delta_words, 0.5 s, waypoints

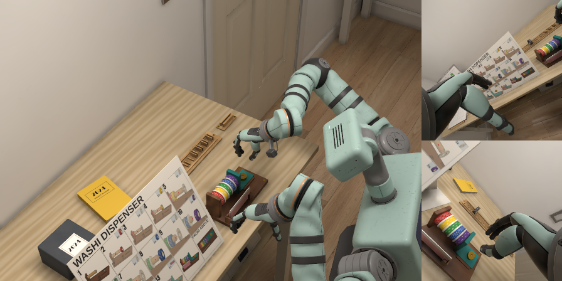R 81 1362 1334, -8 100 5, -85 -10 51, 21, tips 12 22 104, 20 56 105, 6 55 105. L 89 1217 944, 0 100 0, 95 0 -32, 81, tips 13 10 103, 18 -89 104, 3 -90 105. Base. Camera 1533, -1 70 71, 100 1 0

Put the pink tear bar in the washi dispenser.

done
